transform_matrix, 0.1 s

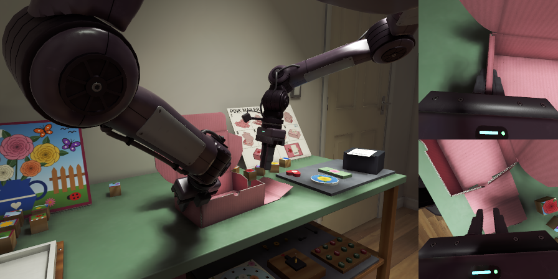R 484 -191 99, 0 19 -98, 96 -29 -5, 20. L 494 91 30, 65 5 -76, 7 -100 0, 9. Base. Camera -93 346 323, 85 -49 -17, -50 -86 -3
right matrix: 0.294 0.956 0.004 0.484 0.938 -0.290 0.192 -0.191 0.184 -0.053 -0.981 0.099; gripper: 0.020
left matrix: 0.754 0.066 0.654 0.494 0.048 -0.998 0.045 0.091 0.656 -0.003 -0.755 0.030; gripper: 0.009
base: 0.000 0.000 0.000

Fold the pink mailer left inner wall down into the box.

right matrix: 0.608 0.789 0.088 0.490 0.752 -0.607 0.256 -0.232 0.255 -0.090 -0.963 0.091; gripper: 0.009
left matrix: 0.751 0.066 0.656 0.494 0.046 -0.998 0.048 0.092 0.658 -0.006 -0.753 0.019; gripper: 0.000
